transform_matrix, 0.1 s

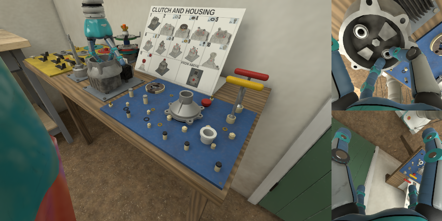R 383 -249 1301, 0 0 -100, 0 100 0, 126, tips 0 -73 123, 72 0 123, 0 72 123, -72 0 123. L 330 583 919, 0 1 -100, 99 15 0, 13, tips 0 14 123, 96 0 109, 0 -13 123, -96 0 109. Base. Head 47 37. Camera 135 64 1089, 54 58 -61, 73 -68 0
right matrix: -1.000 0.000 -0.001 0.383 0.000 1.000 0.000 -0.249 0.001 0.000 -1.000 1.301; gripper: 0.126; thumb: 0.000 -0.073 0.123; index: 0.072 0.000 0.123; middle: 0.000 0.072 0.123; ring: -0.072 0.000 0.123
left matrix: -0.149 0.989 0.003 0.330 0.989 0.149 0.010 0.583 0.010 0.004 -1.000 0.919; gripper: 0.013; thumb: 0.000 0.014 0.123; index: 0.096 0.000 0.109; middle: 0.000 -0.013 0.123; ring: -0.096 0.000 0.109
base: 0.000 0.000 0.000
head: 0.823 0.653

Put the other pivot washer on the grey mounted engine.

left matrix: -0.150 0.989 0.003 0.331 0.989 0.149 0.010 0.583 0.010 0.004 -1.000 0.927; gripper: 0.059; thumb: 0.000 0.041 0.122; middle: 0.000 -0.037 0.123
head: 0.822 0.652
